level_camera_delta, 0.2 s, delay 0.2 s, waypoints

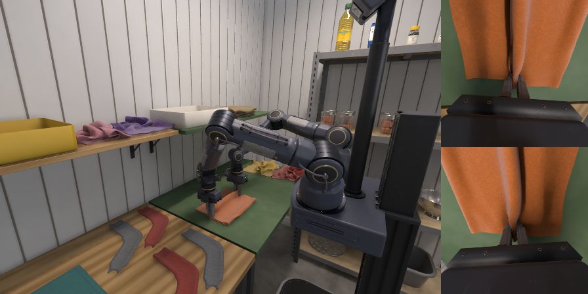R 102 568 1075, 8 99 -6, -81 10 58, 9. L -41 568 875, 8 99 -6, 80 -10 -59, 10. Base. Camera 585, 0 27 96, 100 -1 0

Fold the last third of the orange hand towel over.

R501496501500500500495 L499496499500500500495 B500500500
